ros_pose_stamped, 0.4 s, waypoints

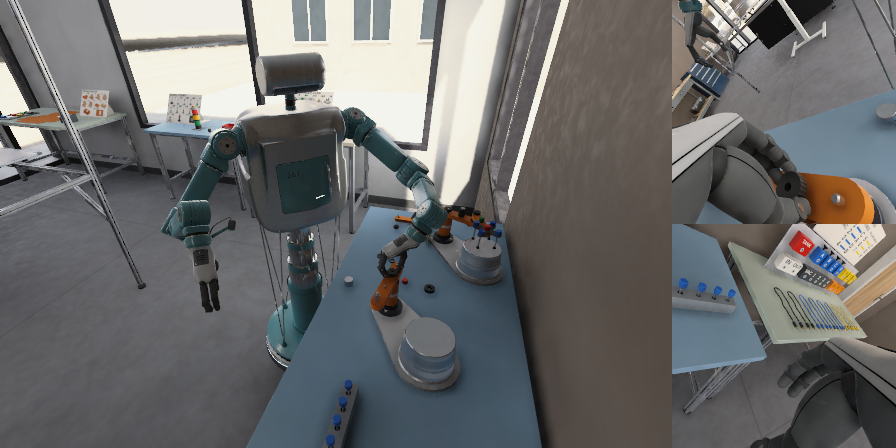R 450 -395 253, 0 0 -100, 98 -20 0, 59, tips 15 10 124, 21 84 125, 4 84 126. L 509 126 173, 1 -2 -100, 17 99 -2, 25, tips 16 -26 124, 21 -66 126, 4 -66 125. Base. Camera 1155 -378 852, -77 37 -53, 45 89 -3
right_pose: {position: {x: 0.4503, y: -0.3946, z: 0.2532}, orientation: {x: 0.776, y: 0.631, z: 0.000, w: 0.002}}
right_gripper: {position: 0.0590}
right_thumb: {thumb_x: 0.0148, thumb_y: 0.0096, thumb_z: 0.1243}
right_index: {index_x: 0.0209, index_y: 0.0835, index_z: 0.1252}
right_middle: {middle_x: 0.0036, middle_y: 0.0838, middle_z: 0.1256}
left_pose: {position: {x: 0.5090, y: 0.1261, z: 0.1734}, orientation: {x: 0.086, y: 0.996, z: -0.010, w: 0.007}}
left_gripper: {position: 0.0248}
left_thumb: {thumb_x: 0.0157, thumb_y: -0.0261, thumb_z: 0.1243}
left_index: {index_x: 0.0209, index_y: -0.0659, index_z: 0.1256}
left_middle: {middle_x: 0.0043, middle_y: -0.0660, middle_z: 0.1250}
base: {forward: 0.0000, left: 0.0000, turn_left: 0.000}

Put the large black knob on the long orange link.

right_pose: {position: {x: 0.4501, y: -0.3948, z: 0.2533}, orientation: {x: 0.776, y: 0.631, z: 0.001, w: 0.001}}
right_gripper: {position: 0.0591}
right_thumb: {thumb_x: 0.0148, thumb_y: 0.0090, thumb_z: 0.1243}
right_index: {index_x: 0.0209, index_y: 0.0832, index_z: 0.1251}
right_middle: {middle_x: 0.0036, middle_y: 0.0839, middle_z: 0.1256}
left_pose: {position: {x: 0.5081, y: 0.1259, z: 0.1732}, orientation: {x: 0.203, y: 0.979, z: -0.007, w: 0.006}}
left_gripper: {position: 0.0098}
left_thumb: {thumb_x: 0.0172, thumb_y: -0.0379, thumb_z: 0.1218}
left_index: {index_x: 0.0205, index_y: -0.0572, index_z: 0.1234}
left_middle: {middle_x: 0.0043, middle_y: -0.0614, middle_z: 0.1233}
base: {forward: 0.0001, left: 0.0000, turn_left: 0.000}
